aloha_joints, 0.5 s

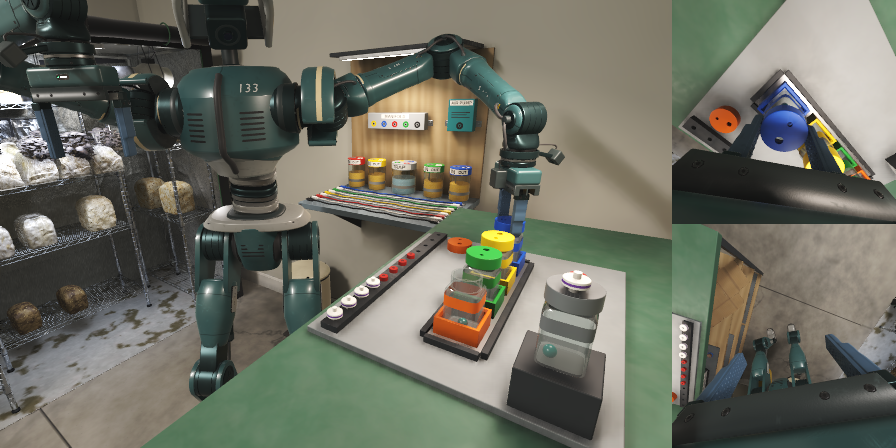R joints 114 37 -88 106 -66 100 -108, 398 -125 316, 0 0 -100, 0 -100 0, 110. L joints 38 118 -67 100 -70 63 74, 229 609 121, 0 -1 -100, 100 2 0, 57. Torso joints 440. Base. Camera 973 293 390, -94 -6 -34, -5 100 -3
[0.664, 2.052, -1.167, 1.744, -1.230, 1.100, 1.285, 0.52, 1.995, 0.638, -1.536, 1.844, -1.160, 1.748, -1.890, 1.00, 0.440, 0.000, 0.000, 0.000]

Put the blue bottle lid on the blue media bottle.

[0.782, 2.033, -1.233, 1.751, -1.293, 1.133, 0.121, 0.47, 1.995, 0.635, -1.536, 1.840, -1.159, 1.749, -1.890, 1.00, 0.439, 0.000, 0.000, 0.000]
